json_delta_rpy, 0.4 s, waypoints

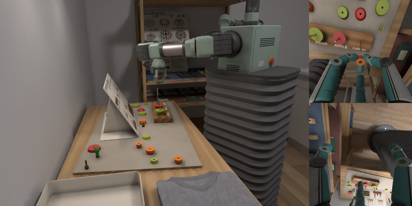R 349 -262 1137, 0 0 -100, -64 77 0, 142, tips 0 -82 147, 71 41 147, -71 41 147. L 542 160 1005, 0 1 -100, 100 7 0, 15, tips 0 15 147, 14 -8 146, -14 -8 146. Base. Camera -546 1075 1306, 74 -60 -30, -63 -77 -3

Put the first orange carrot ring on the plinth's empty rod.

{"right": {"position": {"x": 0.0, "y": 0.0, "z": -0.1}}, "left": {"position": {"x": 5.7, "y": 8.3, "z": -23.6}, "grip": 0.00, "thumb": {"thumb_x": 0.0, "thumb_y": -5.4, "thumb_z": -2.3}, "index": {"index_x": -6.0, "index_y": 3.0, "index_z": -2.0}, "middle": {"middle_x": 6.2, "middle_y": 3.6, "middle_z": -3.1}}}
